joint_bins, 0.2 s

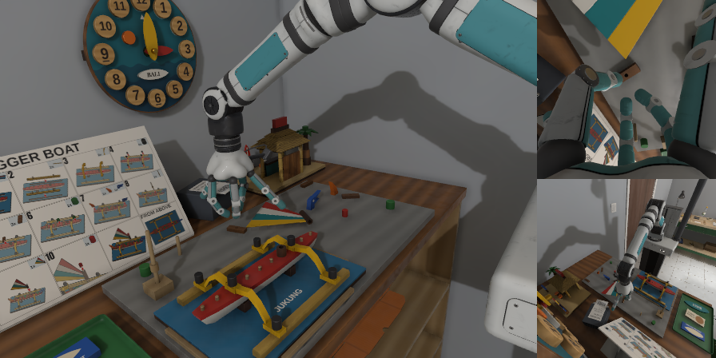R joints -7 48 74 0 57 -101, 710 80 76, 0 0 -100, -31 95 0, 25, tips 0 -22 146, 108 -35 134, 12 16 146, -12 16 145, -109 -35 133. Torso joints 661. Base. Camera 119 589 432, 64 -69 -35, -75 -66 -6

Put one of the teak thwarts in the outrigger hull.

128 130 127 128 127 128 49 128 128 128 129 128 127 128 128 128 128 128 128 126 128 127 128 128 128 128
